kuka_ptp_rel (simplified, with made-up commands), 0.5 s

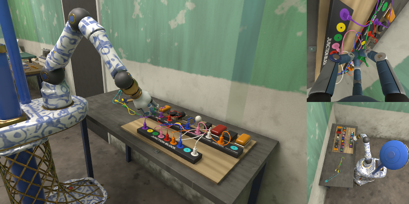R joints 64 34 -10 108 70 47 -122, 361 -434 156, 65 -3 -76, 76 -6 65, 5, tips 0 -7 144, 12 4 146, -11 4 145. Torso joints 578. Base. Camera -262 -1070 558, 65 66 -37, 72 -70 1

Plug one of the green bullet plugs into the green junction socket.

PTP_REL {A1 2.96, A2 8.10, A3 3.28, A4 -0.33, A5 11.76, A6 -4.74, A7 -11.59}
GRIP(0.0)
